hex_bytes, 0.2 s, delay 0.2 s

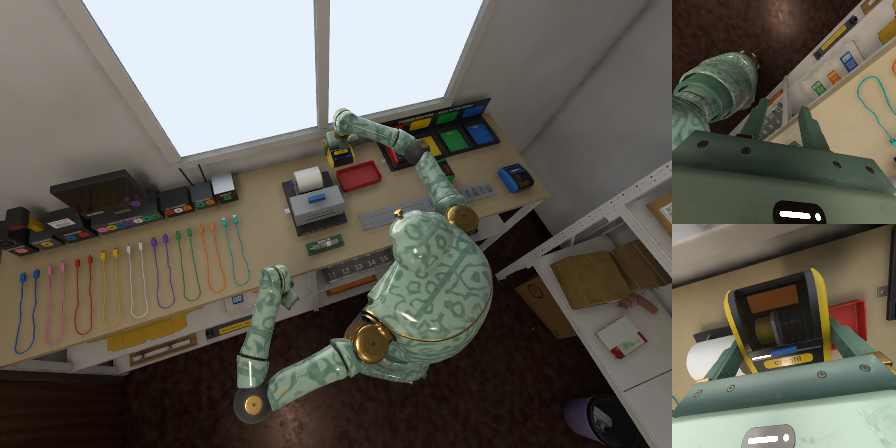R 45 1053 887, -7 98 19, 95 1 31, 107. L -138 1046 252, 1 100 0, -77 1 63, 43. Base. Camera 2043, 3 89 45, 100 -3 0

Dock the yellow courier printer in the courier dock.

8008008008008008001BF8008008008008008009CB6BE5C77FB
